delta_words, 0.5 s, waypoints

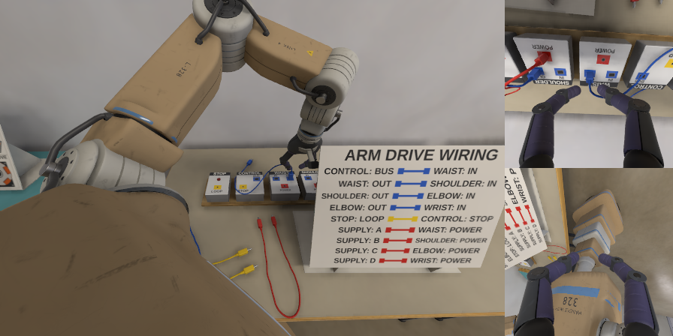R 414 247 -124, -39 91 15, 8 19 -98, 28, tips 0 -23 146, 0 22 146. L 142 383 409, -1 97 25, -99 2 -11, 24, tips 0 21 145, 0 -20 146. Base. Head 50 44. Camera 1341, 0 69 72, 100 0 0

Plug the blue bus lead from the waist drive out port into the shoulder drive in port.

R near 1 tipaway 1 close 1t500500500 L left 6 up 32 away 17 tipnear 10 cw 2 tipright 8 open 6t500502501i500496501 B500500500 E499500
